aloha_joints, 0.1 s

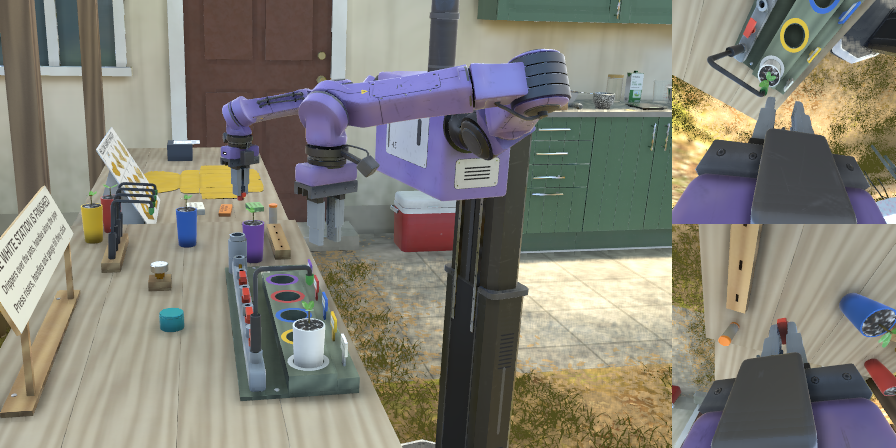R joints 129 96 44 115 -65 -103 -55, 396 -446 138, 0 0 -100, 95 31 0, 12. L joints 152 62 26 105 -39 -95 -20, 474 376 259, 0 0 -100, -96 -27 0, 26. Torso joints 836. Base. Camera 917 1480 626, -37 -89 -28, -92 38 2
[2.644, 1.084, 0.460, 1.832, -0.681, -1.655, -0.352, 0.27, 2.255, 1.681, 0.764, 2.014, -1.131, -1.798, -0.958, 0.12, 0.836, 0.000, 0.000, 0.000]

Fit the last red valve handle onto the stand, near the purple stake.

[2.644, 1.085, 0.460, 1.831, -0.681, -1.654, -0.354, 0.27, 2.263, 1.446, 0.777, 2.084, -1.023, -1.736, -0.644, 0.00, 0.836, 0.000, 0.000, 0.000]
